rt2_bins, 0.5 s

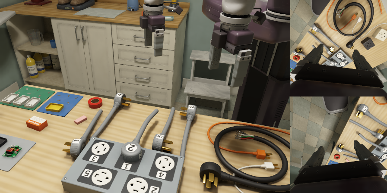R 413 -24 243, 0 0 -100, 0 100 0, 94. L 330 295 281, 0 0 -100, 0 100 0, 94. Camera 716 772 578, -27 -80 -54, -95 32 0

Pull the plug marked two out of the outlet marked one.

0 128 128 128 128 128 128 0 128 127 95 128 128 128 0
